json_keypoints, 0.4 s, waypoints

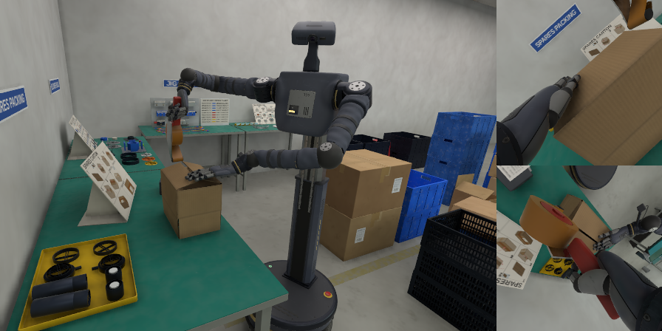R 505 -437 448, 90 -17 -40, -25 56 -79, 0, tips 41 63 102, 20 38 75, 5 40 73, -10 38 59, -22 38 54. L 494 -192 178, 33 -27 -90, -70 57 -43, 29, tips 57 -103 75, 29 -143 97, 4 -151 105, -18 -142 100, -40 -123 85. Base. Camera 1267 558 625, -77 -56 -30, -60 80 5
{"right": {"points": [397.3, -416.5, 496.0, 507.8, -442.6, 455.9, 502.9, -431.4, 440.1], "thumb": [41.1, 63.4, 102.1], "index": [20.0, 38.5, 75.3], "middle": [5.4, 40.1, 73.3], "ring": [-9.9, 37.5, 58.6], "little": [-22.0, 37.7, 54.1]}, "left": {"points": [454.3, -159.4, 286.0, 477.1, -177.7, 167.1, 511.4, -205.7, 188.0], "thumb": [56.6, -103.0, 75.4], "index": [28.7, -142.7, 97.3], "middle": [4.2, -151.3, 104.5], "ring": [-17.5, -141.6, 99.9], "little": [-39.8, -123.2, 84.8]}, "base": [0.0, 0.0, 0.000]}

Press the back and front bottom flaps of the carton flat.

{"right": {"points": [398.1, -415.6, 497.5, 508.2, -442.0, 456.4, 503.1, -430.9, 440.6], "thumb": [33.8, 74.0, 96.9], "index": [20.2, 42.7, 52.6], "middle": [8.4, 41.1, 53.3], "ring": [-10.0, 37.5, 59.0], "little": [-21.3, 37.9, 54.0]}, "left": {"points": [467.0, -134.4, 260.9, 486.7, -154.8, 141.9, 516.5, -186.6, 161.9], "thumb": [57.4, -101.8, 76.2], "index": [25.7, -137.7, 103.3], "middle": [4.3, -152.7, 102.5], "ring": [-17.5, -139.6, 102.9], "little": [-40.2, -123.2, 85.2]}}
